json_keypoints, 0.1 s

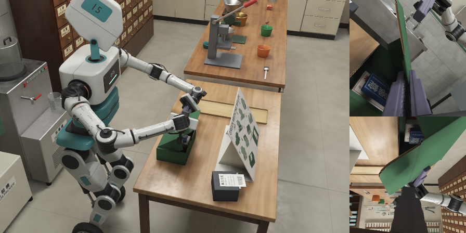R 544 -70 1023, -3 86 -52, -99 5 13, 0. L 495 33 929, -16 -98 -11, -60 1 80, 8. Base. Camera 776 -1470 2033, -17 80 -58, 98 22 2
{"right": {"points": [547.5, -173.3, 1085.1, 554.3, -71.0, 1022.0, 534.5, -70.0, 1024.6]}, "left": {"points": [513.7, 150.8, 942.0, 486.2, 33.2, 940.0, 503.1, 33.0, 917.5]}, "base": [0.0, 0.0, 0.000]}

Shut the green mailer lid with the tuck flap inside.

{"right": {"points": [555.9, -130.8, 1083.7, 566.2, -29.4, 1019.5, 546.1, -28.3, 1021.3]}, "left": {"points": [513.6, 151.5, 941.3, 488.8, 33.8, 935.9, 500.8, 33.7, 919.8]}, "base": [0.2, 0.0, 0.000]}
